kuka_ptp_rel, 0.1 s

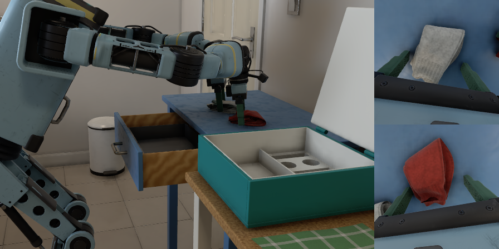R joints 107 14 -79 60 68 -88 70, 658 -125 166, 11 -6 -99, -44 -90 1, 110. L joints 110 9 -86 56 78 -80 21, 657 58 166, 12 -6 -99, -45 -90 0, 110. Torso joints 369. Base. Camera 38 -1456 559, 29 92 -28, 95 -30 1

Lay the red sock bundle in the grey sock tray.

R: PTP_REL {A1 -0.09, A2 -0.04, A3 -0.02, A4 -0.16, A5 -0.04, A6 0.12, A7 -0.10}
L: PTP_REL {A1 -0.10, A2 -0.11, A3 0.00, A4 -0.25, A5 -0.05, A6 0.09, A7 -0.13}
